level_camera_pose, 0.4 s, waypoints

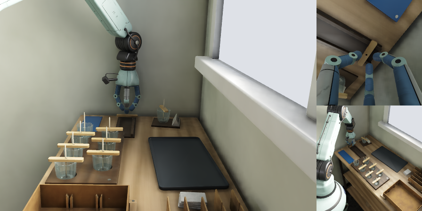R -106 342 1219, -1 100 2, -5 -2 100, 25, tips 0 -27 147, 15 9 146, -15 9 147. Base. Camera 390, 1 26 97, 100 -4 0
R473586555499600502495498600025t500500500i500500500m500500500 B500500500

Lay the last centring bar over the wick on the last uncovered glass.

R474592555499600502496498600025t500499500
